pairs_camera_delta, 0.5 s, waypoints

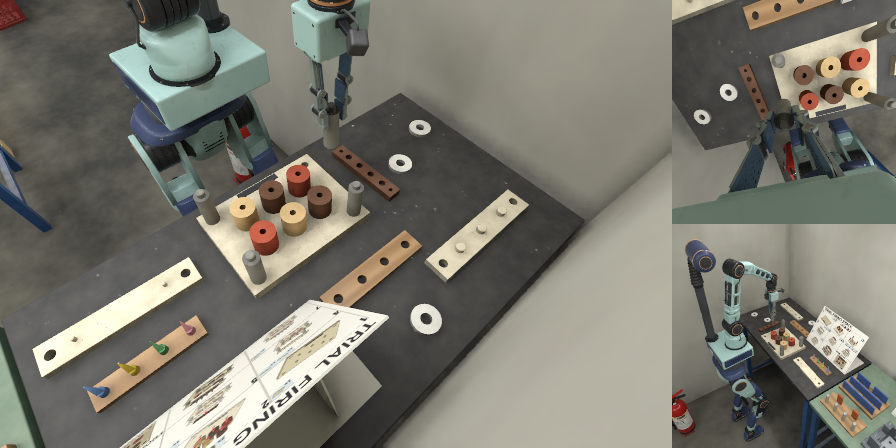R -8 -199 617, -1 55 84, -77 53 -36, 29. Base. Camera 628, 3 -54 -84

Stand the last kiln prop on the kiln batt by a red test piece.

position x=-56 y=-5 z=+91 rotation rx=+0.1 ry=-0.1 rz=+1.3 grip=-29 | base forward=-1 left=+0 turn_left=+0.0
